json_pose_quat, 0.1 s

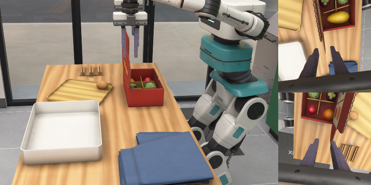R 534 -74 257, -3 -6 -100, 99 -11 -2, 34. L 608 236 252, 0 8 -100, -99 15 1, 34. Base. Camera 957 1524 691, -26 -87 -41, -96 28 3
{"right": {"position": [0.534, -0.074, 0.257], "rotation": [0.014, 0.745, 0.667, -0.033], "gripper": 0.034}, "left": {"position": [0.608, 0.236, 0.252], "rotation": [0.025, -0.651, 0.758, 0.029], "gripper": 0.034}, "base": [0.000, 0.000, 0.000]}

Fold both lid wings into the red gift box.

{"right": {"position": [0.560, -0.072, 0.253], "rotation": [0.027, 0.756, 0.653, -0.030]}, "left": {"position": [0.609, 0.237, 0.253], "rotation": [0.030, -0.651, 0.758, 0.025]}}
